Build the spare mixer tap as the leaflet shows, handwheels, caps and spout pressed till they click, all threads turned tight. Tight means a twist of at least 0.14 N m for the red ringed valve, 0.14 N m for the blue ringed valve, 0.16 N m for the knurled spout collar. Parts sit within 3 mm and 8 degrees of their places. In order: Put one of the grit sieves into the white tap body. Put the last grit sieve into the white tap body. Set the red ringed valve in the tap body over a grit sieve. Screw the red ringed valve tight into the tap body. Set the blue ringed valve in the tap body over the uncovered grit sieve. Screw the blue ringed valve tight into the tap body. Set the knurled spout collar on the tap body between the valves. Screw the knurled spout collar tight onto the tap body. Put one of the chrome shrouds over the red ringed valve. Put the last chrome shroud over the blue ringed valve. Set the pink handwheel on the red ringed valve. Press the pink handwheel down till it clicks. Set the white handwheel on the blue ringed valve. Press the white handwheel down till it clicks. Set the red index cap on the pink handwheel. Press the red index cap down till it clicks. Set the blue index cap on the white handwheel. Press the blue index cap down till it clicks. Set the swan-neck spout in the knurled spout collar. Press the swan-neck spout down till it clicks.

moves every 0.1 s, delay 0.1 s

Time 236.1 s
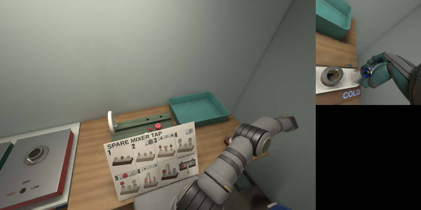C543 R652664368500600500538500592037t513515605i520564605m506565605e577596309

R499506501
R499506500
R499506500
R500507500
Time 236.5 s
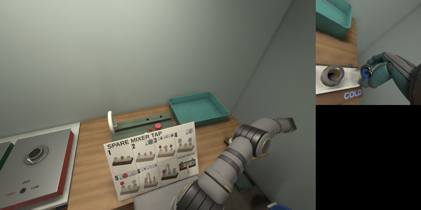C543 R652666368500600500538500592037t513515605i520564605m506565605e577597309

R500506500
hold
R499499500
hold
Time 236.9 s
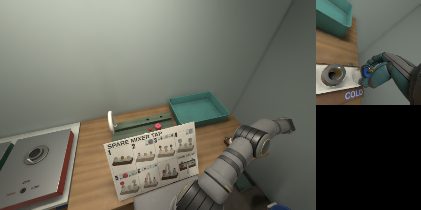C543 R652667368501600500538500592036t512515605i520564605m506565605e578597309

hold
R500500500
hold
Rt502513497
Rt502512498i499494499m500495499
Rt501505500i499497500m500498500
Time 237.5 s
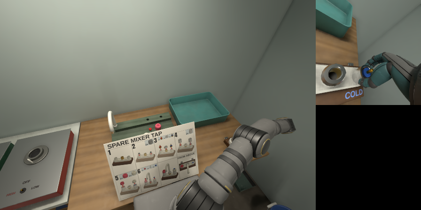C543 R652667368500600500538500592036t513515604i520564605m506565605e578597309

Rt499500500i500501500m500501500
Rt499499500
Rt499499500i500502500m500502500
Rt500498500i500502500m500502500
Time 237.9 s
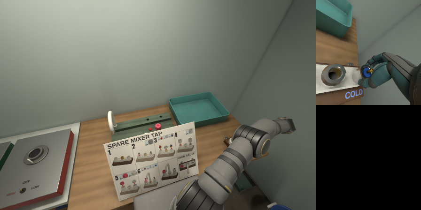C543 R652667368500600500538500592040t512513605i520566605m506566605e578597309

Rt500496500i500504500m500504500
Rt500494500i500505500m500505500
hold
hold
